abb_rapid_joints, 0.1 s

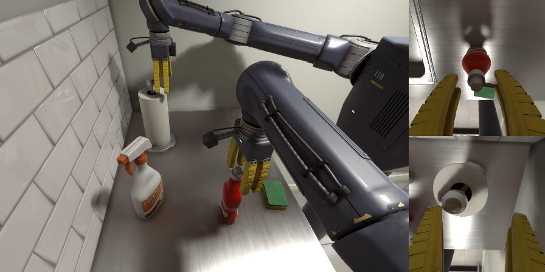R joints 95 28 -79 65 136 -131 85, 730 -239 1163, 0 0 -100, 0 -100 0, 110. L joints 94 35 -85 116 -123 117 -127, 507 136 1096, 0 0 -100, 20 -98 0, 65. Camera 641 435 1486, -8 -76 -65, -100 6 5
T_ROB_R: MoveAbsJ [95.3,27.6,-79.1,64.6,136.2,-131.0,85.0], vmax, fine, tool0;
T_ROB_R: g_MoveTo 110.1;
T_ROB_L: MoveAbsJ [93.8,35.5,-85.3,115.7,-123.2,116.6,-126.9], vmax, fine, tool0;
T_ROB_L: g_MoveTo 64.5;

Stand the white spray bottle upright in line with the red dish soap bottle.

T_ROB_L: MoveAbsJ [95.6,35.1,-83.9,114.6,-122.3,119.0,-128.2], vmax, fine, tool0;
T_ROB_L: g_MoveTo 63.3;
